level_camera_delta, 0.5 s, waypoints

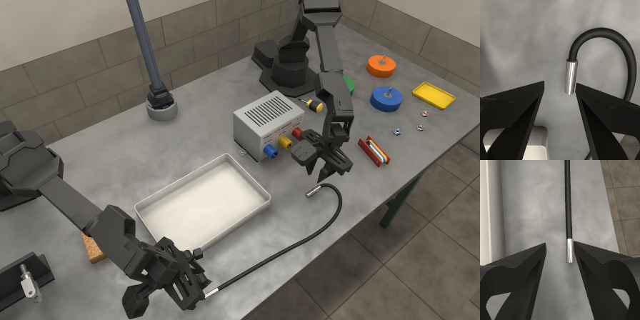R -71 732 288, 46 87 19, 55 -11 -83, 28. L 207 738 568, -14 98 -12, 58 -2 -81, 32. Camera 794, 1 76 64, 100 -1 0

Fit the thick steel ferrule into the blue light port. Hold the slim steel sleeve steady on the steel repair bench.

R503517495500502499501 L500513496499501501500
